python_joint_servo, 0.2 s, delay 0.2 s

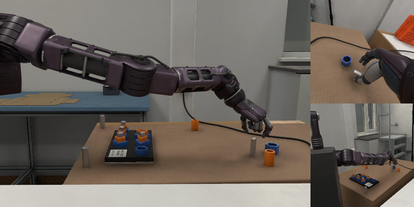R joints 55 58 -42 44 35 -60 82, 537 -629 81, 34 2 -94, 3 -100 -1, 40, tips 13 13 105, 20 66 106, 5 66 105, -8 34 55, -18 33 50. Torso joints 707. Base. Camera -301 -865 321, 79 58 -19, 59 -80 1
arm.servo_j([0.954, 1.017, -0.730, 0.777, 0.609, -1.048, 1.438])
arm.gripper.move(0.040)
arm.move_thumb(0.013, 0.013, 0.105)
arm.move_index(0.020, 0.066, 0.106)
arm.move_middle(0.005, 0.066, 0.105)
arm.move_ring(-0.008, 0.034, 0.055)
arm.move_little(-0.018, 0.033, 0.050)
torso.move(0.707)
base.move(0.000, 0.000, 0.000)

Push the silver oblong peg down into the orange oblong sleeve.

arm.servo_j([0.942, 1.018, -0.730, 0.785, 0.597, -1.040, 1.461])
arm.move_index(0.021, 0.067, 0.105)
arm.move_ring(-0.009, 0.034, 0.055)
arm.move_little(-0.018, 0.032, 0.050)
